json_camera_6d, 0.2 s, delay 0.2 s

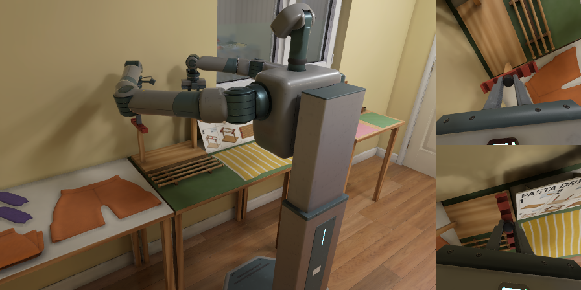R -134 -202 1735, -2 90 44, 98 -7 20, 27. L -398 -126 1570, -1 90 44, 30 42 -86, 27. Base. Camera 1622, 2 -90 -44
{"right": {"position": [-0.134, -0.202, 1.735], "rotation": [-0.208, -0.434, 0.877, 0.978, -0.074, 0.195], "gripper": 0.027}, "left": {"position": [-0.398, -0.126, 1.570], "rotation": [0.954, -0.120, 0.276, 0.300, 0.419, -0.857], "gripper": 0.027}, "base": [0.000, 0.000, 0.000]}

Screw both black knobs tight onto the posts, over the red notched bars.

{"right": {"position": [-0.135, -0.201, 1.736], "rotation": [0.661, -0.320, 0.679, 0.750, 0.302, -0.588], "gripper": 0.000}, "left": {"position": [-0.398, -0.126, 1.570], "rotation": [0.814, 0.261, -0.518, -0.580, 0.348, -0.737], "gripper": 0.000}, "base": [0.000, 0.000, 0.000]}
